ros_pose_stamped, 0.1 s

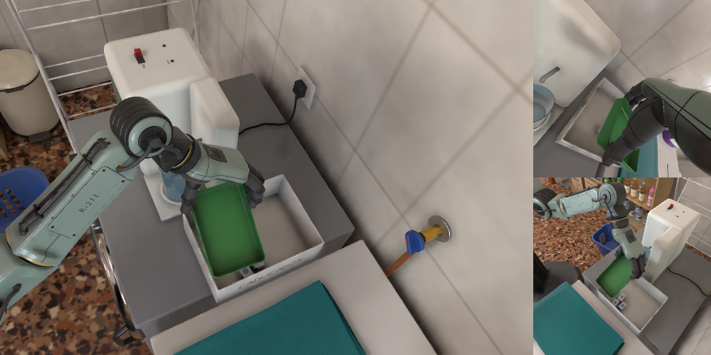R 673 -360 217, -15 -8 -99, 65 -76 -3, 108, tips 18 -10 148, 27 117 150, 5 117 150, -16 112 145. Camera 301 -485 917, 54 6 -84, 31 -94 13
pose: {position: {x: 0.6729, y: -0.3598, z: 0.2165}, orientation: {x: 0.934, y: 0.346, z: -0.085, w: 0.014}}
gripper: {position: 0.1075}
thumb: {thumb_x: 0.0185, thumb_y: -0.0101, thumb_z: 0.1483}
index: {index_x: 0.0270, index_y: 0.1165, index_z: 0.1501}
middle: {middle_x: 0.0054, middle_y: 0.1165, middle_z: 0.1503}
ring: {ring_x: -0.0161, ring_y: 0.1116, ring_z: 0.1453}

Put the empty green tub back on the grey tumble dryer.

pose: {position: {x: 0.6581, y: -0.3405, z: 0.2071}, orientation: {x: 0.935, y: 0.317, z: -0.158, w: 0.033}}
gripper: {position: 0.0924}
thumb: {thumb_x: 0.0195, thumb_y: 0.0149, thumb_z: 0.1523}
index: {index_x: 0.0276, index_y: 0.1027, index_z: 0.1520}
middle: {middle_x: 0.0051, middle_y: 0.1031, middle_z: 0.1507}
ring: {ring_x: -0.0161, ring_y: 0.1114, ring_z: 0.1453}
